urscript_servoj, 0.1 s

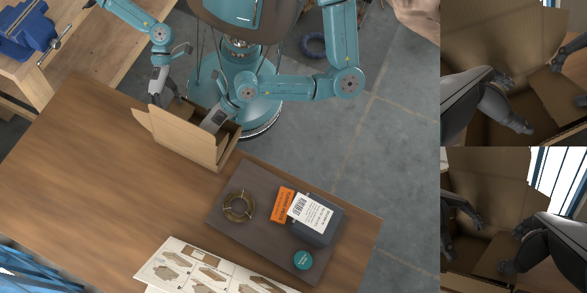R joints 59 38 -96 117 -13 -59 125, 465 -33 95, 24 55 -80, 97 -14 19, 60, tips 15 9 124, 21 84 125, 4 84 125. L joints 39 36 -59 113 17 -58 77, 480 72 80, 3 -43 -90, -100 -3 -1, 87, tips 14 5 125, 21 -98 126, 4 -98 126. Torso joints 264. Base. Camera 952 346 1252, -35 -15 -92, -46 89 3
servoj([1.0299, 0.6638, -1.6676, 2.0372, -0.2191, -1.0293, 2.1901]) # right
rq_move(95) # right
set_thumb([0.015, 0.009, 0.124]) # right
set_index([0.021, 0.084, 0.125]) # right
set_middle([0.004, 0.084, 0.125]) # right
servoj([0.6720, 0.6367, -1.0349, 1.9672, 0.2926, -1.0198, 1.3507]) # left
rq_move(23) # left
set_thumb([0.014, 0.005, 0.125]) # left
set_index([0.021, -0.098, 0.126]) # left
set_middle([0.004, -0.098, 0.126]) # left
set_torso([0.264])
set_base([0.000, 0.000, 0.0000])

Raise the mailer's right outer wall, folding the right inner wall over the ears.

servoj([1.0243, 0.6634, -1.6694, 2.0317, -0.2303, -1.0312, 2.1927]) # right
set_thumb([0.012, 0.009, 0.124]) # right
servoj([0.7201, 0.5341, -1.0485, 1.9719, 0.2900, -1.1484, 1.3801]) # left
set_middle([0.004, -0.097, 0.126]) # left
set_base([0.000, 0.000, -0.0001])
